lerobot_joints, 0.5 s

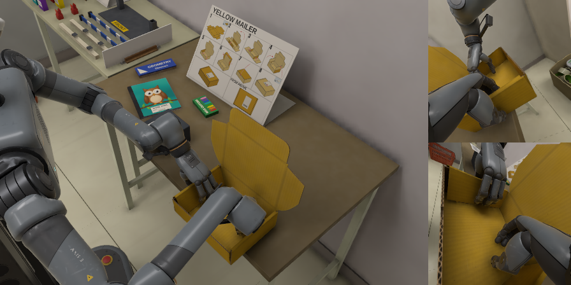R joints 21 62 -25 103 86 -62 -39, 552 -271 838, 2 -1 -100, 45 89 0, 28, tips 15 24 123, 25 66 123, 6 70 124, -15 71 121. L joints 37 23 -58 108 38 -60 9, 477 -127 848, 5 -10 -99, -41 91 -11, 29, tips 13 -30 123, 26 -75 123, 6 -77 124, -15 -75 121. Torso joints 628. Base. Camera 231 -826 1833, 28 64 -72, 92 -40 0
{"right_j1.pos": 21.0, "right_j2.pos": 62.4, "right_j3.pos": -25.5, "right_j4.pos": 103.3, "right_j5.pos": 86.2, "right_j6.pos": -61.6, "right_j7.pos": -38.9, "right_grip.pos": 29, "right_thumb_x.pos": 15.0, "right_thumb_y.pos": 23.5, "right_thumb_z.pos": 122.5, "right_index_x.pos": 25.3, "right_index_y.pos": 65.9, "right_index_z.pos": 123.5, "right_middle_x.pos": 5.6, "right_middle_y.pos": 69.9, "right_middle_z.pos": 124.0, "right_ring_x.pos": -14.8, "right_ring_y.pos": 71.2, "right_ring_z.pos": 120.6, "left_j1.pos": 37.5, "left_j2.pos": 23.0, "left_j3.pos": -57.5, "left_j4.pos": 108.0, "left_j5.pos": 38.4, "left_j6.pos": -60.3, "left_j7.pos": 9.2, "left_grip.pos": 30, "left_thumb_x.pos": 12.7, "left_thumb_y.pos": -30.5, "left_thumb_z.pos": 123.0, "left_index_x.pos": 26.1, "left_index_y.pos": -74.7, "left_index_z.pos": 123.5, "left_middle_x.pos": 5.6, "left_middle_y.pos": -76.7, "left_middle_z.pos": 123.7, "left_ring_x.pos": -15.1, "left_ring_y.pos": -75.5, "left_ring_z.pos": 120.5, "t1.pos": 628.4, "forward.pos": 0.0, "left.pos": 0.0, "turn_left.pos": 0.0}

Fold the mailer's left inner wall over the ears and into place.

{"right_j1.pos": 20.7, "right_j2.pos": 61.4, "right_j3.pos": -26.4, "right_j4.pos": 101.7, "right_j5.pos": 86.1, "right_j6.pos": -61.1, "right_j7.pos": -40.2, "right_grip.pos": 28, "right_thumb_x.pos": 17.0, "right_thumb_y.pos": 26.5, "right_thumb_z.pos": 122.6, "right_index_x.pos": 25.2, "right_index_y.pos": 69.6, "right_index_z.pos": 124.7, "right_middle_x.pos": 5.6, "right_middle_y.pos": 70.0, "right_middle_z.pos": 124.0, "right_ring_x.pos": -15.2, "right_ring_y.pos": 71.6, "right_ring_z.pos": 120.5, "left_j1.pos": 37.3, "left_j2.pos": 23.4, "left_j3.pos": -57.4, "left_j4.pos": 108.1, "left_j5.pos": 38.9, "left_j6.pos": -60.2, "left_j7.pos": 8.9, "left_grip.pos": 13, "left_thumb_x.pos": 17.9, "left_thumb_y.pos": -47.2, "left_thumb_z.pos": 117.5, "left_index_x.pos": 25.2, "left_index_y.pos": -66.5, "left_index_z.pos": 122.9, "left_middle_x.pos": 5.6, "left_middle_y.pos": -72.0, "left_middle_z.pos": 123.8, "left_ring_x.pos": -15.3, "left_ring_y.pos": -73.8, "left_ring_z.pos": 120.3, "t1.pos": 627.5, "forward.pos": 0.0, "left.pos": 0.0, "turn_left.pos": 0.0}
